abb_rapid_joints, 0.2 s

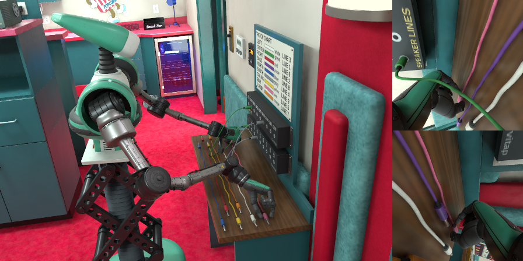R joints 29 37 -46 86 -13 -75 30, 536 -350 812, 0 -72 -70, 100 -1 0, 11, tips 15 28 124, 15 66 125, 6 43 75, -10 41 66, -22 40 59. L joints 37 28 -58 82 -14 -82 34, 546 260 812, 2 72 -69, -100 2 0, 12, tips 14 -28 124, 15 -66 125, 7 -43 74, -10 -40 66, -22 -39 59. Torso joints 318. Base. Camera 216 -1347 1638, 8 91 -41, 99 -13 -8
T_ROB_R: MoveAbsJ [28.7,36.6,-46.2,86.2,-13.3,-74.7,29.7], vmax, fine, tool0;
T_ROB_R: g_MoveTo 11.4;
T_ROB_R: Set_thumb [14.5,28.2,124.2];
T_ROB_R: Set_index [15.0,65.8,125.2];
T_ROB_R: Set_middle [5.9,43.4,74.6];
T_ROB_R: Set_ring [-9.8,40.7,66.3];
T_ROB_R: Set_little [-21.7,39.5,59.0];
T_ROB_L: MoveAbsJ [36.8,28.2,-57.7,82.2,-13.8,-81.7,34.1], vmax, fine, tool0;
T_ROB_L: g_MoveTo 11.8;
T_ROB_L: Set_thumb [14.5,-27.7,124.1];
T_ROB_L: Set_index [15.1,-65.7,125.1];
T_ROB_L: Set_middle [6.6,-43.4,74.0];
T_ROB_L: Set_ring [-10.1,-39.9,65.8];
T_ROB_L: Set_little [-21.6,-39.3,59.2];
Set_torso [317.8];
Set_base [0.0,0.0,0.0];

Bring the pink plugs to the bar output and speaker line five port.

T_ROB_R: MoveAbsJ [28.5,36.8,-46.2,86.3,-13.4,-74.7,29.9], vmax, fine, tool0;
T_ROB_R: g_MoveTo 12.1;
T_ROB_R: Set_thumb [15.6,27.2,124.3];
T_ROB_R: Set_index [14.7,65.4,125.1];
T_ROB_R: Set_middle [5.7,43.5,74.8];
T_ROB_R: Set_ring [-9.8,40.7,65.9];
T_ROB_R: Set_little [-21.5,39.5,58.7];
T_ROB_L: MoveAbsJ [36.5,28.3,-57.8,82.3,-13.9,-81.7,34.3], vmax, fine, tool0;
T_ROB_L: g_MoveTo 12.2;
T_ROB_L: Set_thumb [14.8,-27.6,124.2];
T_ROB_L: Set_index [15.1,-65.5,124.9];
T_ROB_L: Set_middle [6.6,-43.5,73.4];
T_ROB_L: Set_ring [-10.1,-39.8,65.8];
T_ROB_L: Set_little [-21.4,-39.3,58.9];
Set_base [0.2,0.0,0.0];
